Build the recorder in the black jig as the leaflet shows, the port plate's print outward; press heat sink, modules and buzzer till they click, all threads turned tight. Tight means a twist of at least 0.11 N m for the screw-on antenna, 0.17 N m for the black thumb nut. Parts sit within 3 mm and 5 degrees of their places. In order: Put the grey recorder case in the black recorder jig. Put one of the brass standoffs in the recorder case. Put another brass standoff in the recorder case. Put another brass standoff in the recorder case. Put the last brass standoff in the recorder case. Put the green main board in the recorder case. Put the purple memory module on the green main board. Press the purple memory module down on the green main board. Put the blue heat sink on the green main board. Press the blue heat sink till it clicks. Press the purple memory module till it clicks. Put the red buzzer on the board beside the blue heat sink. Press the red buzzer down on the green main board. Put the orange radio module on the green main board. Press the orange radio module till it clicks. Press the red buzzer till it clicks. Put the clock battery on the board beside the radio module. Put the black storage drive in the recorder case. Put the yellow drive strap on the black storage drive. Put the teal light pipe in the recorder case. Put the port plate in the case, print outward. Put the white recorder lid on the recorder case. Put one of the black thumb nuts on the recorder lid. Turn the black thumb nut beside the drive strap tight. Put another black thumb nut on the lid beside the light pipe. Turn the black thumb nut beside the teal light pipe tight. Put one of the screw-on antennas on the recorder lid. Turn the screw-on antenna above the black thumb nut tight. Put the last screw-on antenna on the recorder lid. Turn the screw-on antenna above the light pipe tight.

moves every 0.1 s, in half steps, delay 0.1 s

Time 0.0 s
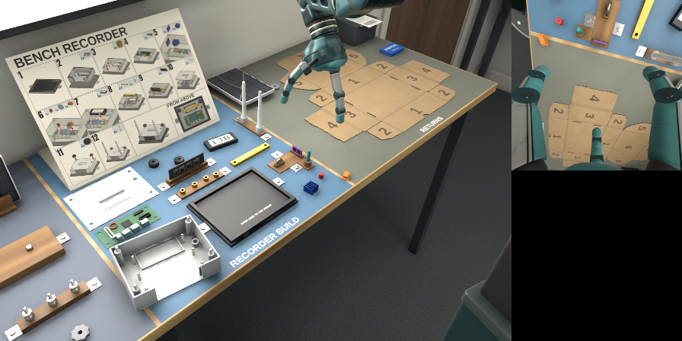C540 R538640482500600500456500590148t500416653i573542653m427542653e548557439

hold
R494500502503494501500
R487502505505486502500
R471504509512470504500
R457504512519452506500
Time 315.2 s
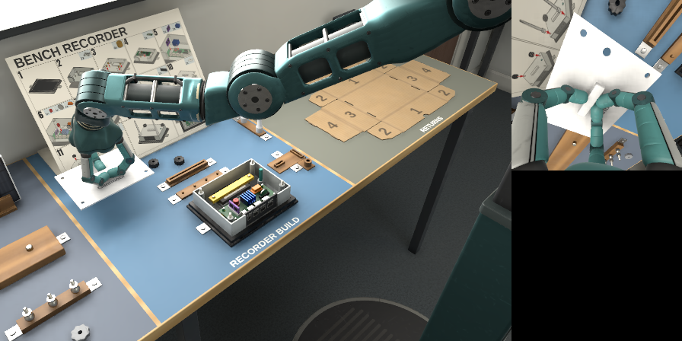C540 R423653427501600500567500426009t500477636i507504636m493504636e500590411

hold
hold
hold
hold
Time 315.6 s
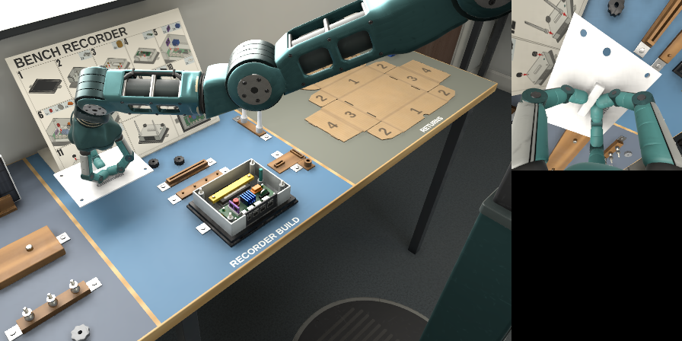C540 R423653427501600500567500426009t500477636i507504636m493504636e500586411

R514496499
R530496497
R554496495
R572492496
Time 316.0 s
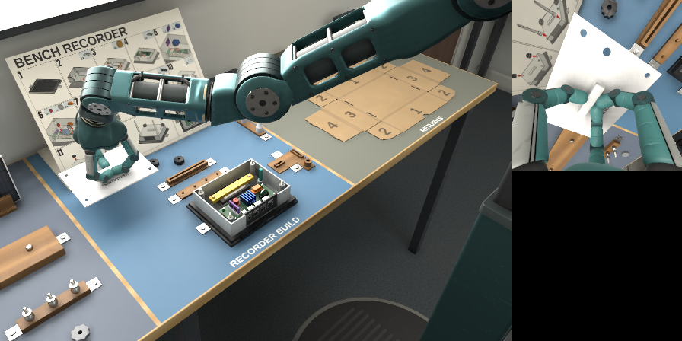C540 R427652427500600500567500426009t500477636i507504636m493504636e503591411

R596492494
R614492490498500498500
R628494489
R630496489
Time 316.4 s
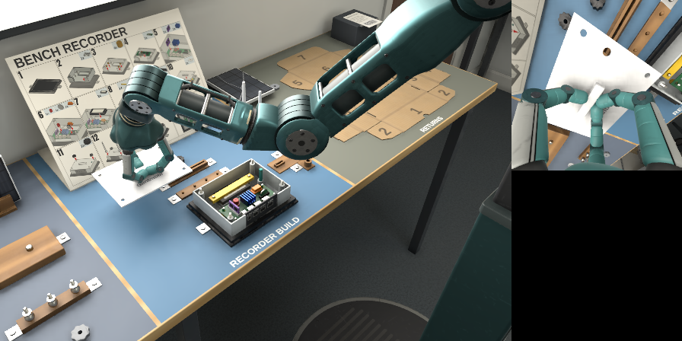C540 R447651425500600500567500426009t500477636i507504636m493504636e520610410

R628500489498500498500
R622504490498500496500
R616506492
R608508493
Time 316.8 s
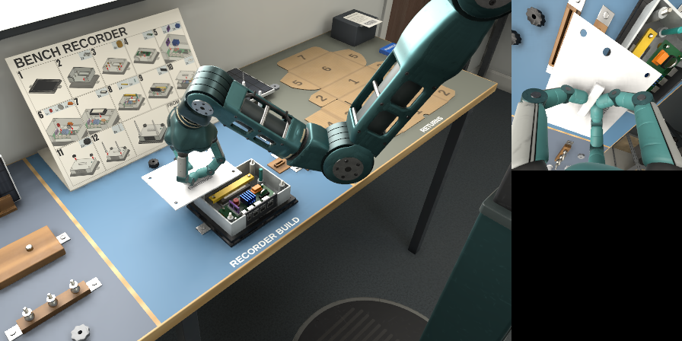C540 R473651423501600499567499426009t500477636i507504636m493504636e540623409

R596510492
R582512493498500498500
R560510495
R540506497
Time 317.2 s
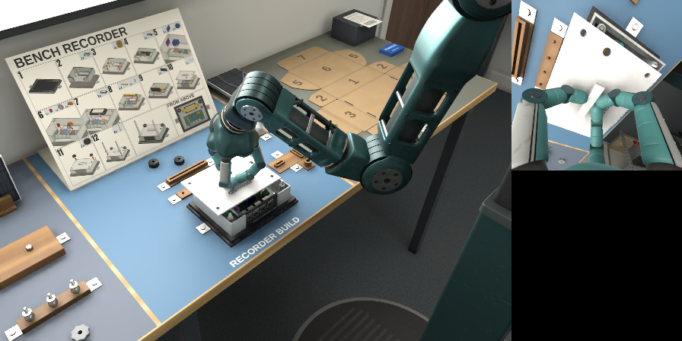C540 R492653422501600498567498426009t500477636i507504636m493504636e558628408

R520502498500500498500
hold
hold
hold
hold
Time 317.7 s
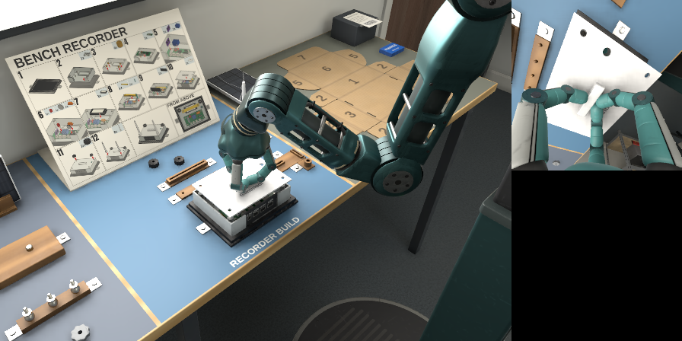C540 R495654421502600498567497426009t500477636i507504636m493504636e563629408

R500502500
R500506500502498500500
R500510500502498502500
R500514500502498502500
R502516502
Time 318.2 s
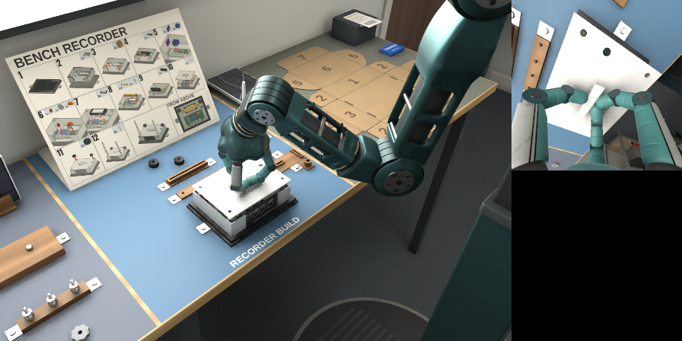C540 R495655422502600499568498427009t500477636i507504636m493504636e563629408

R502514502502500502500
R500510500
R498506500
hold
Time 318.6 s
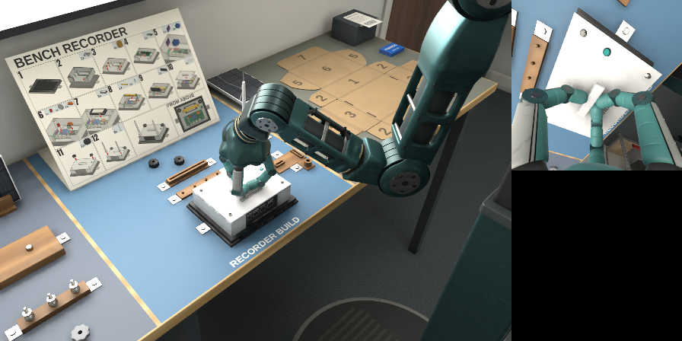C540 R495657422501600500568499427009t500477637i507504636m493504636e566630408

hold
R500500500
hold
Rt500504498i496498497m503498497
Rt500501499i499499499m501499499
Rt500499500i501500500m499500500
Rt500499500i501501500m499501500
Rt500498500i502501500m498501500
Rt500497500i502501500m498501500
Rt500494500i507504500m493504500
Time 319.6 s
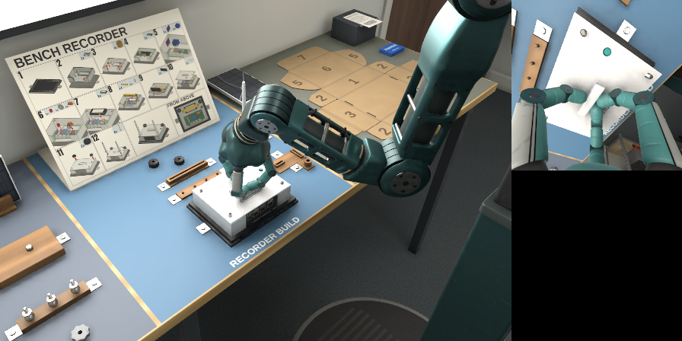C540 R495658422501600500568500427012t500475636i508505637m492505636e566630408

Rt500492500i513508500m487507500
hold
Rt500496501
hold
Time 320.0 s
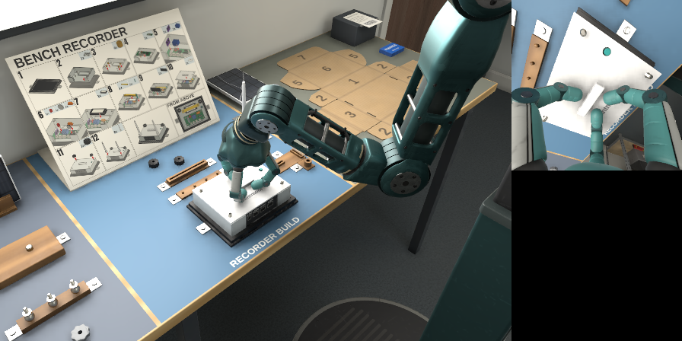C540 R495658422501600500568500427034t500468636i519511636m481511636e566630408

hold
Rt500500501
Rt500501500
hold
Rt500501500
Rt500501500
Rt500501500
Rt500501500
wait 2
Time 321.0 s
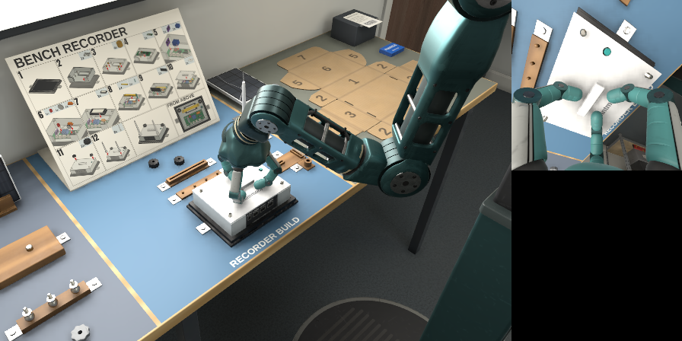C540 R495658422501600500568500427038t500469637i522513637m479512636e566630408

hold
Rt500500501
hold
hold
Rt500500501
hold
hold
Rt500500501
hold
hold
Rt500499501
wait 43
Rt500498501
hold
hold
hold
Rt500499501
hold
hold
hold
hold
hold
hold
hold
hold
hold
Rt500500501
hold
hold
hold
Rt500499501
hold
hold
hold
hold
hold
hold
hold
hold
hold
hold
hold
R500496500
R502486500
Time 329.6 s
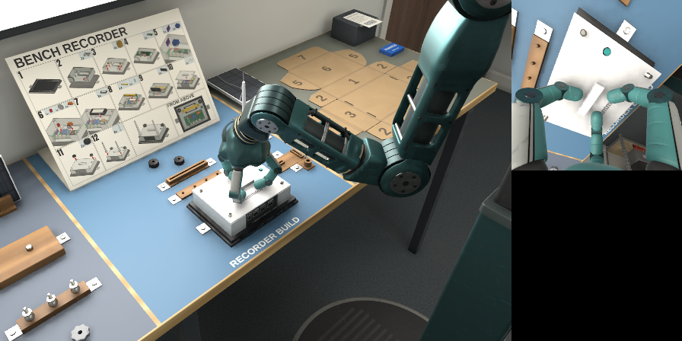C540 R495658422500600500568500427038t500469638i522513637m479512636e566630408

R500476500
R500470500t500502499
R498472500t500504498
R500478500t500505498
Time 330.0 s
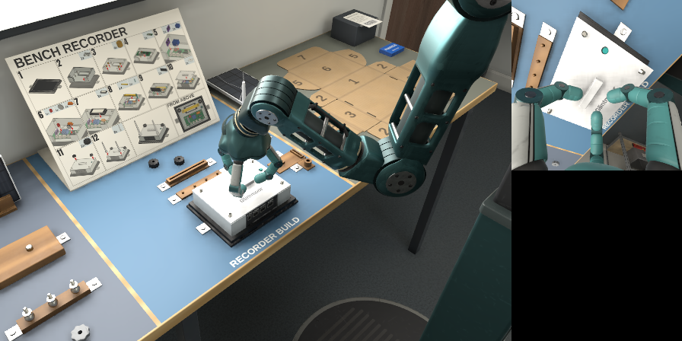C540 R495653422500600500568500427037t500469638i522513637m479512636e564630408

R500488500t500504499
Rt500503500
hold
hold
Rm499500501
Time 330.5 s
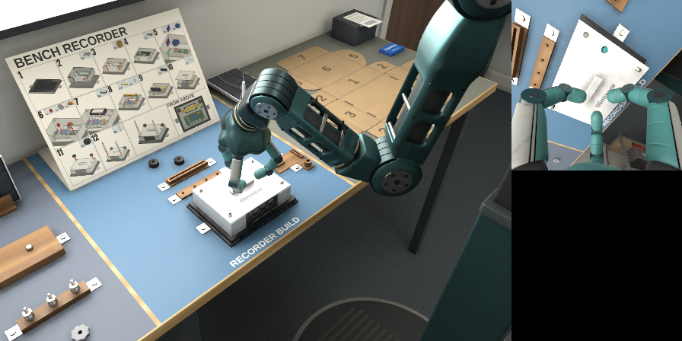C540 R495651422501600500568500427034t500475637i522513637m479512636e562629408

Rt500493506i506503506m494504507
Rt500476515i521512515m478513516
Rt500458516i534520516m466520516
Rt500453508i539523509m461522508
Rt500468501i529517502m470517501
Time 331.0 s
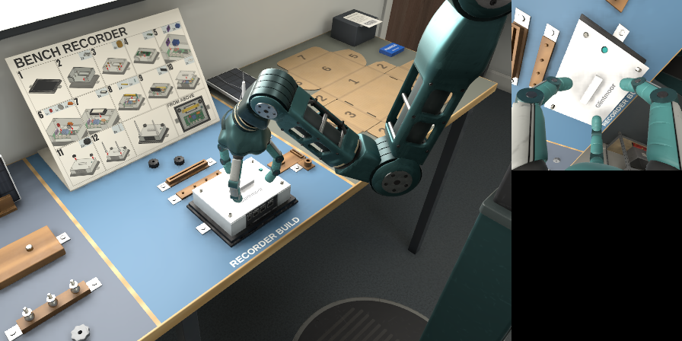C540 R495651422501600500568500427098t500441654i549528653m451528654e562629408

Rt500483498i518510498m482510498
hold
hold
hold
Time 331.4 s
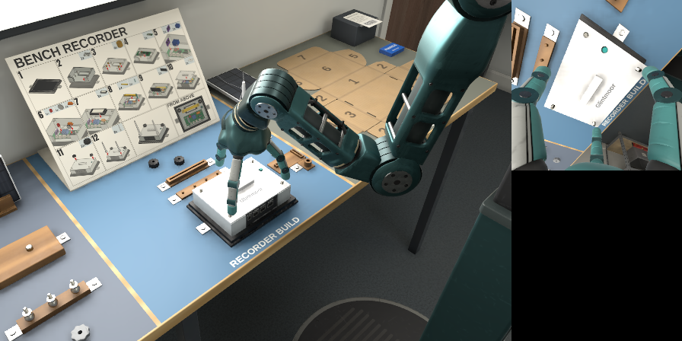C540 R495651422501600500568500427148t500416653i572542653m427542653e562629408

Rt500505500i497499499m503499499
Rt500515504i488493503m512493503
Rt500530507i480488506m520488506
Rt500530505i480488504m520488504
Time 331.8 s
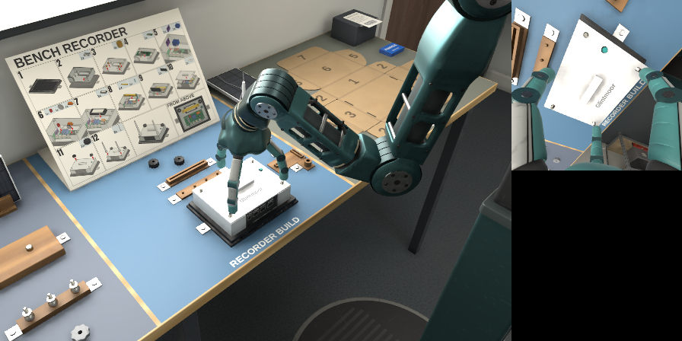C540 R495651422501600500568500427133t500426655i565538654m435538654e562629408

Rt500528502i480488502m520488502
Rt500518499i480488500m520488500
Rt500514498i480488499m520488499
Rt500511497i482490497m518490497
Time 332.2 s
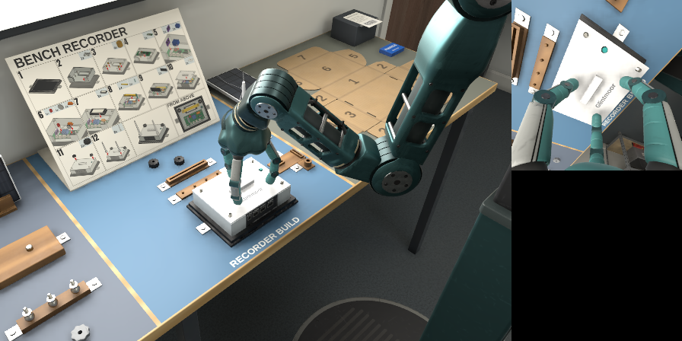C540 R495651422501600500568500427071t500460658i540523657m460523657e562629408

Rt500512495i487493496m513493496
Ri491495496m509495496
Rt500505497
hold
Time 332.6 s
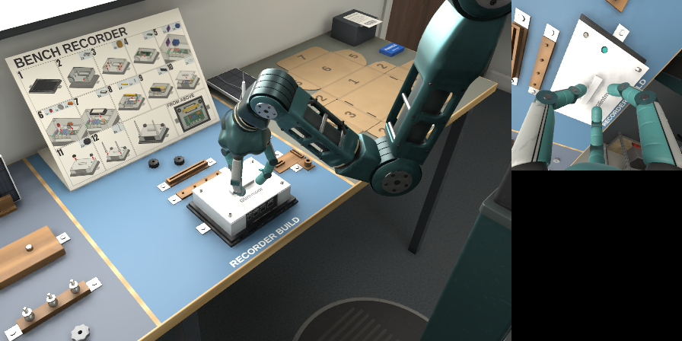C540 R495651422501600500568500427037t500474653i523513653m477513653e562629408

R500498500
R496492502t500501500
R491484507500502500500
R473480516500508500500
R454480528500514500500
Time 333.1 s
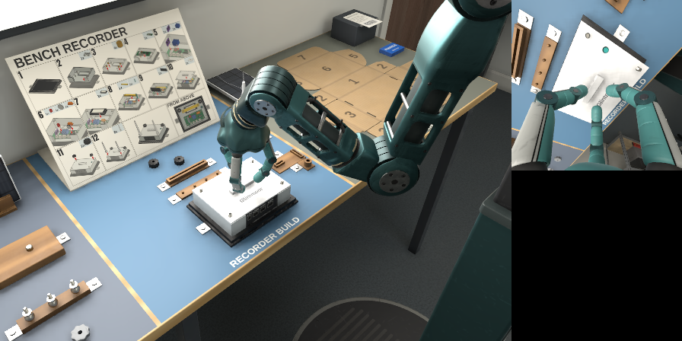C540 R494649422501600500568500427034t500475653i522513652m478513652e560629408

R431484542500520500500
R416490551500524500500
R404496556500526500500
R403500558500528500500
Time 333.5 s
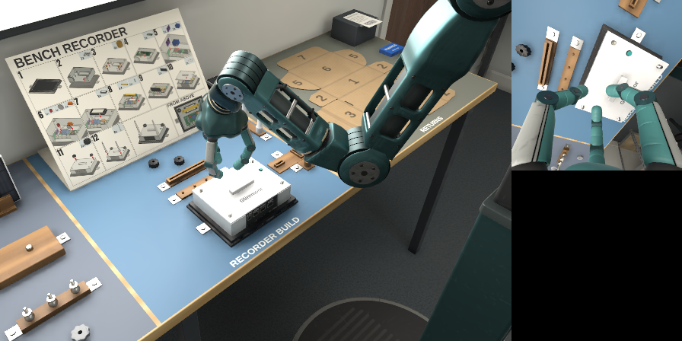C540 R482646430501600500558499418034t500475653i522513652m478513652e546625411

R405502558502528502500
R409506558502526502500
R416516551502524502500
R422528547500522502500
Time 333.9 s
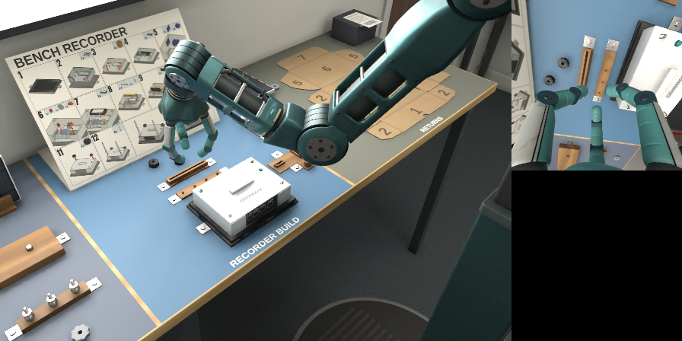C540 R462646442501600500541499409034t500475653i522513652m478513652e528616416

R429542542500520502500
R435548540502518502500
R445548533502516504500
R454542526500512504500
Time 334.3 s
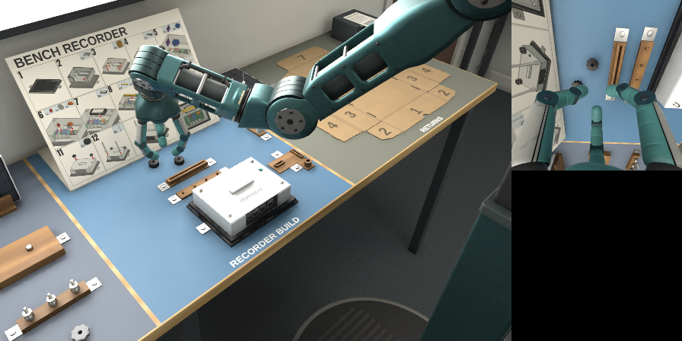C540 R448654451502600500527499404034t500475653i522513652m478513652e516605421

R467532519500508502500
R479520512500506502500
hold
hold
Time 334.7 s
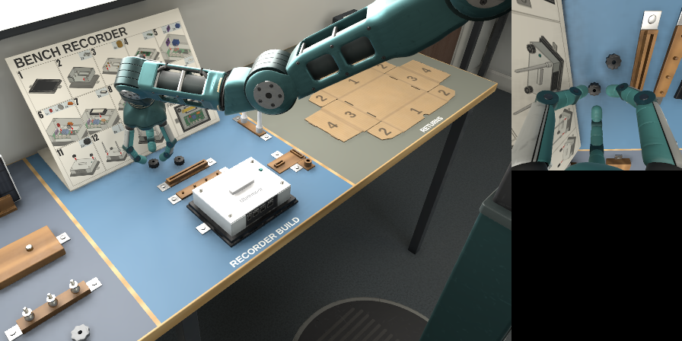C540 R440660455501600499521499402034t500475653i522513652m478513652e508595423

R500500500
hold
hold
R500504500
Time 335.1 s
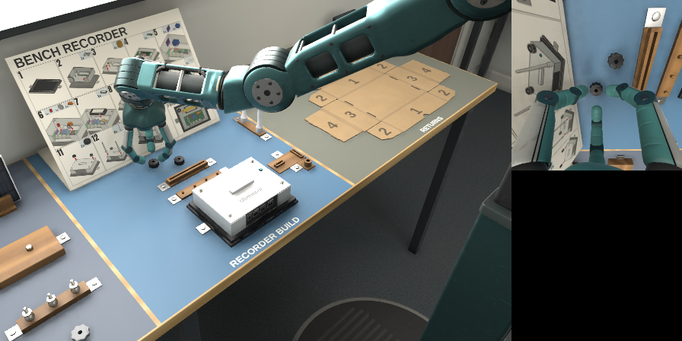C540 R440661455500600500520500402034t500475653i522513652m478513652e507594424

R502508500
R502514500
R502518500
R500520500
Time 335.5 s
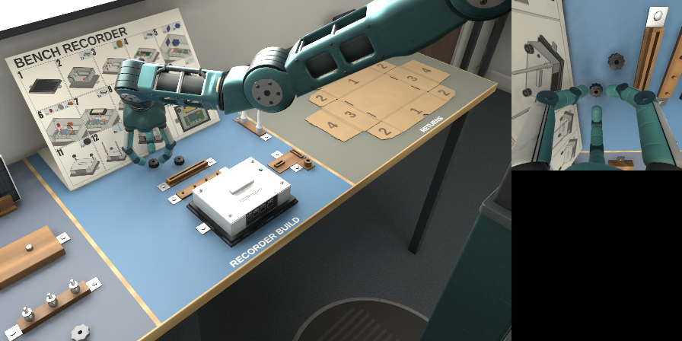C540 R440662455500600500520500402034t500475653i522513652m478513652e507594424

R500518500502500500500
R500512500
R500506500
R500502500
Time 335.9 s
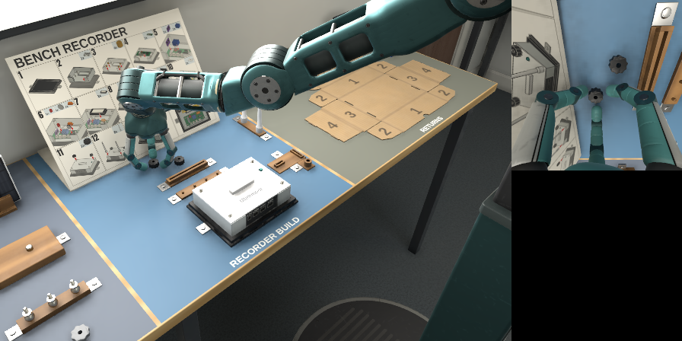C540 R440666455500600500520500402034t500475653i522513652m478513652e506593423

hold
hold
Rt500505500i496498500m504498500
hold
R500500500t500505500i496498500m504498500
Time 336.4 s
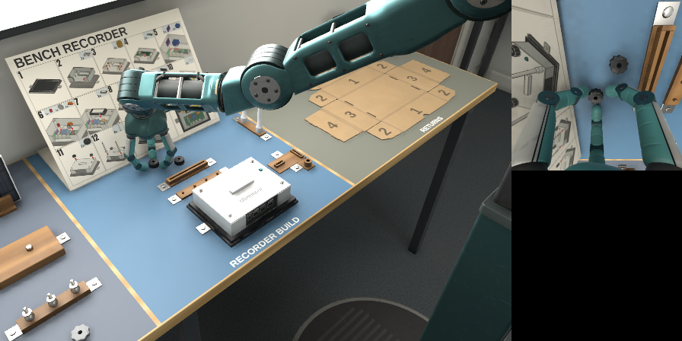C540 R440666455500600501520501402029t500478653i520512652m480512652e506593423

Rt500505500i496497500m504497500
Rt500505500i496498500m504498500
Rt500505500i496497500m504497500
Rt500503498i497498498m503498498
Rt500506496i492495495m508495495
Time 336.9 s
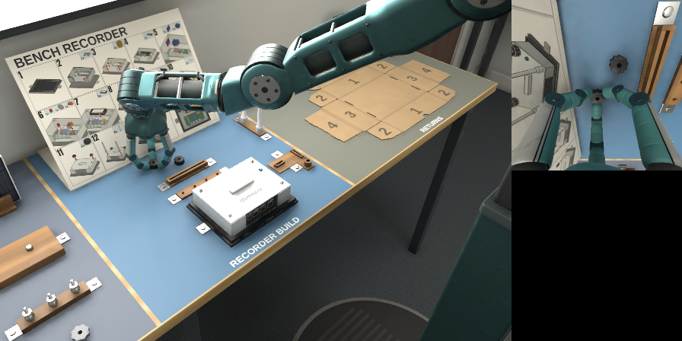C540 R440666455500600501520501402020t500483653i517510653m483510653e506593423

Rt500509495i487493493m512493493
Rm512493494
Rt500509496
hold
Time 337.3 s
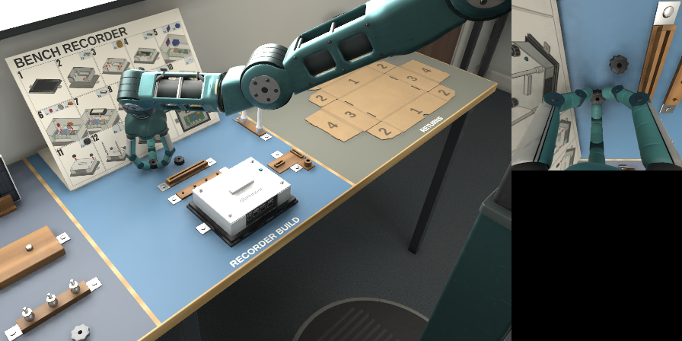C540 R440666455500600501520501402018t500484652i516509652m485509652e506593423

hold
R500496500
R500488500e496482500
R500476500e496466500
R500460500e496454500
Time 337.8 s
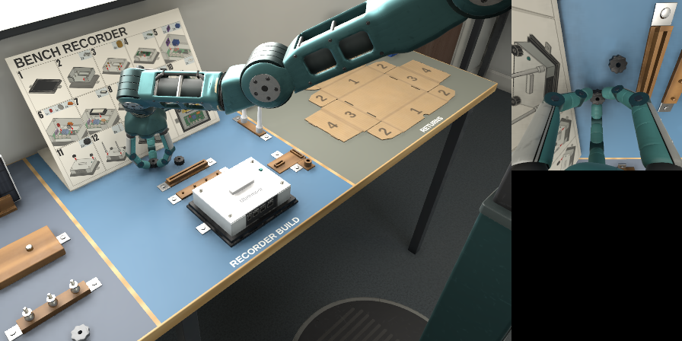C540 R440665455500600501520500402018t500484652i516509652m485509652e506592423

R502452500e500456500
R500442500e502456500
R500444500e502458500
R500450500e500456500
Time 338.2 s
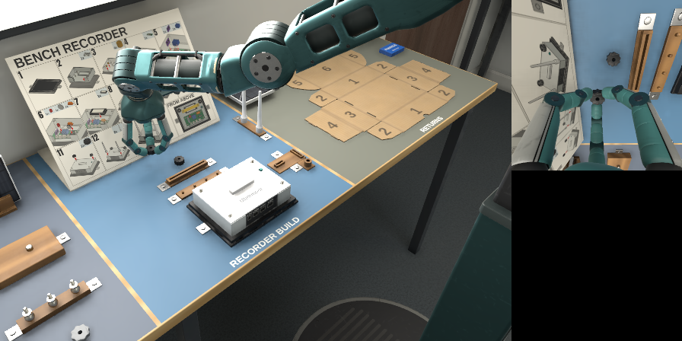C540 R440654455500600501520501402018t500484652i516509652m485509652e506583423

R502452500e500456500
R500452500e500452500
R500452500e500452500
R500452500e498452500
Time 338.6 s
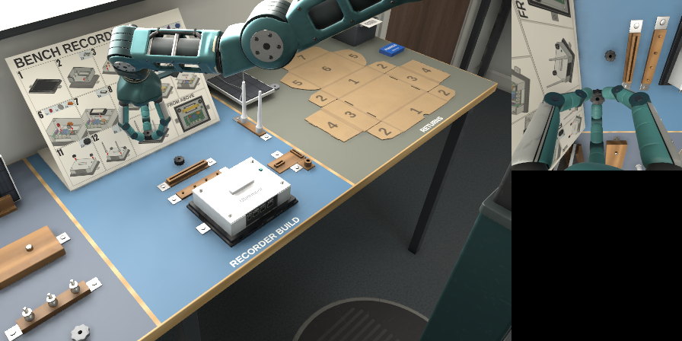C540 R440644455500600501520501402018t500484652i516509652m485509652e507574423

R500452500e500454500
R500456500e498454500
R502456500e500454500
R500456500e498452500
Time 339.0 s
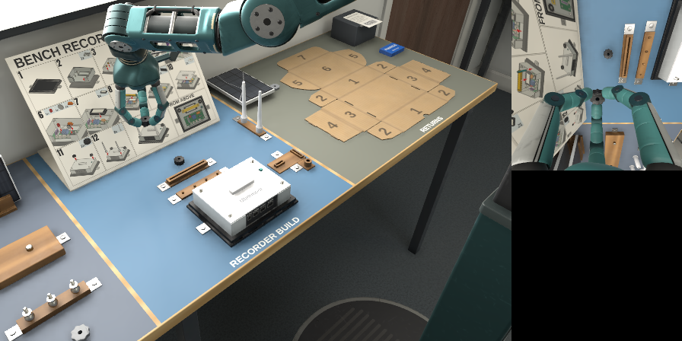C540 R440635455500600501520500402018t500484652i516509652m485509652e506564423

R500462500e496448502
R500476500e494456502
hold
hold
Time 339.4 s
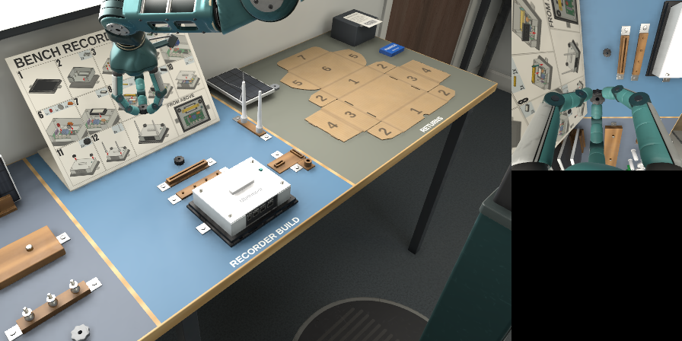C540 R440628455500600501520501402018t500484652i516509652m485509652e506554424

hold
R500498500
hold
hold
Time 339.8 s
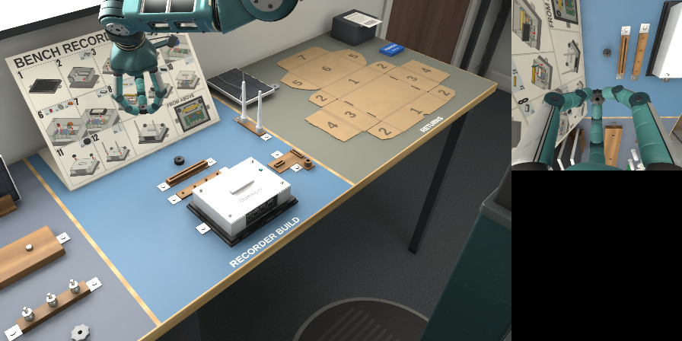C540 R440628455500600501520501402018t500484652i516509652m485509652e506554424

R509504491
R518512480500496500500
R535524461500492500500
R549532444500488500500
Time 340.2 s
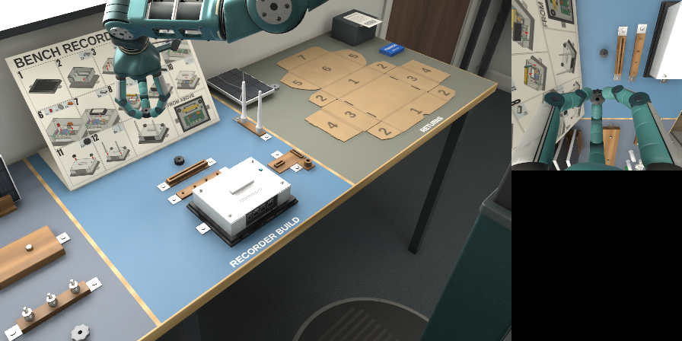C540 R442630453500600501522501402018t500484652i516509652m485509652e509558422

R568544426500484500500
R575548417500482500500
R579552413498482500500
R577550413498484500500
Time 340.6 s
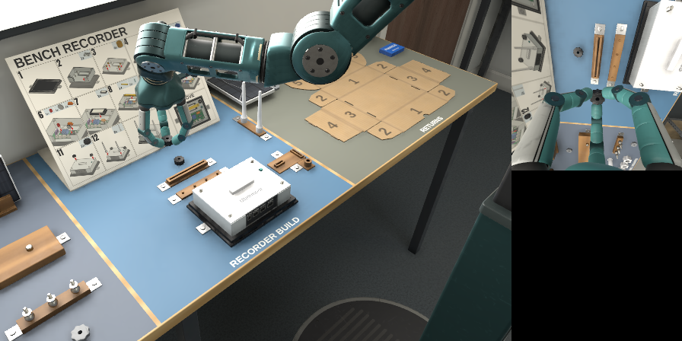C540 R456639438500600501533501405018t500484652i516509652m485509652e525575414

R570546422500484500500
R559540435500486500500
R542530452500490500500
R528520470498494498500
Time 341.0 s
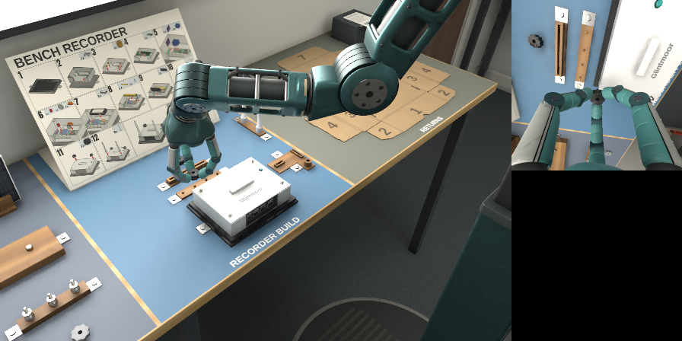C540 R470648423499600501542501409018t500484652i516509652m485509652e542585408

R511508487
R504504496
R500500500
hold
